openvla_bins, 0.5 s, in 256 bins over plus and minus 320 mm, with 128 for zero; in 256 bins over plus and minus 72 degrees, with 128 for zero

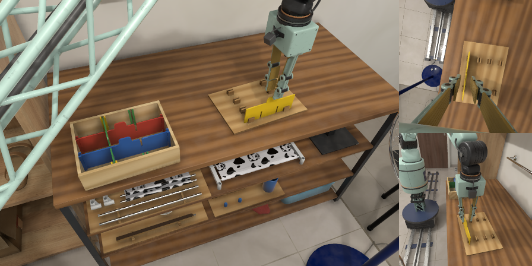R 244 -145 992, -2 66 75, -40 -69 60, 32. Camera 784, 2 -66 -76

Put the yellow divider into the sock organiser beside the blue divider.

128 135 137 128 128 128 46
